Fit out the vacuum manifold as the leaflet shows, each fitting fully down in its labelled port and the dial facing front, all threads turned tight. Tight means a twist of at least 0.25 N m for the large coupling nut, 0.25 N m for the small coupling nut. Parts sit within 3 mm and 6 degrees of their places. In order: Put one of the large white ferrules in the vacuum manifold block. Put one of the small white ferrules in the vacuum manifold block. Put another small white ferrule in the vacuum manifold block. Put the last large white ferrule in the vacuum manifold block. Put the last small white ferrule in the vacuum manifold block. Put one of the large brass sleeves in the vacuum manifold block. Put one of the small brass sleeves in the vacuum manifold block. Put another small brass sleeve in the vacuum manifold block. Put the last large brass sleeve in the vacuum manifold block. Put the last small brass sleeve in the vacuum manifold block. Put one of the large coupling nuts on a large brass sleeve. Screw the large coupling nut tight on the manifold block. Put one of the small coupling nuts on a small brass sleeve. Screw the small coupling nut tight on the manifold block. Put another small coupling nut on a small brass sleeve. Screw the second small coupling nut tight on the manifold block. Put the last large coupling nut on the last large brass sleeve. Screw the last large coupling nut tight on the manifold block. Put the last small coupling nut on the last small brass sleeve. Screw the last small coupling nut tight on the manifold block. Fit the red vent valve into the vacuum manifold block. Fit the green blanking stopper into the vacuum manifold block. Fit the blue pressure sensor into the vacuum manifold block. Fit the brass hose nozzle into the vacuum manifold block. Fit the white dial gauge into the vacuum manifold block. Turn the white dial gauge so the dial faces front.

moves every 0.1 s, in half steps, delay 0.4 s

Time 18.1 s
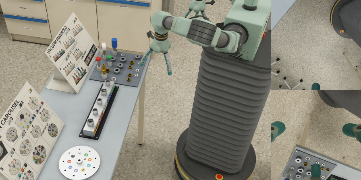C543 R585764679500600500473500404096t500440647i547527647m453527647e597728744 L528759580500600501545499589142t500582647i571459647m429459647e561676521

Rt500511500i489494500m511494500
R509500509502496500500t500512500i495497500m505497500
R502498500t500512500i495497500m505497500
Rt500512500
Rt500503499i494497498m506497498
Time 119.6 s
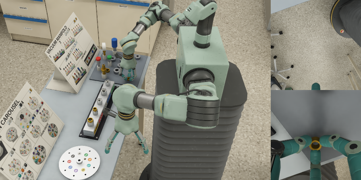C543 R490827633500600500594500534015t500484646i513508646m486508646e533749686 L492758460500600500501500600142t500582647i571459647m429459647e547676422

R461434437500486500500
R453446422500484500500
R446456411500482500500
R438468396500480500500
R433478387500480500500
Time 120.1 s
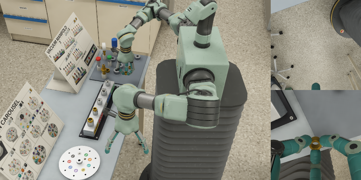C543 R486812626500600500590500543015t500484646i513508646m486508646e527745685 L492758460500600500501500600142t500582647i571459647m429459647e547676422

R430486381500480500500
R428492378500480500500
R426496378500480502500
R428500380500480502500
R431502387500480502500
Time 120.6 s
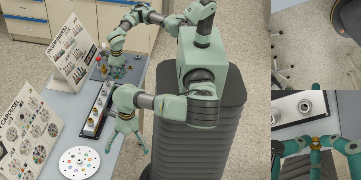C543 R474805608500600500584500554015t500484646i513508646m486508646e507745673 L492758460500600500501500600142t500582647i571459647m429459647e547676422

R440504398500482502500
R453506420500486502500
R468510446500490502500
R484508470
Ri495496498
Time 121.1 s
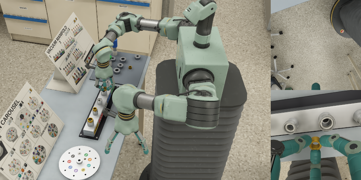C543 R459805584501600500576499565015t500484646i513508646m486508646e488746651 L492758459500600500501500600142t500582647i571459647m429459647e547676422

hold
hold
hold
hold
hold
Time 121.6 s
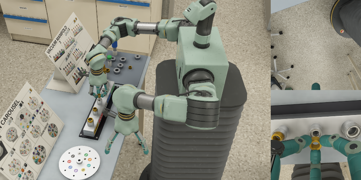C543 R454807575500600500572500569015t500484646i513508646m486508646e482746639 L492758459500600500501500600142t500582647i571459647m429459647e547676422

R502498502
R501498504
hold
hold
Ri495496497m505498498
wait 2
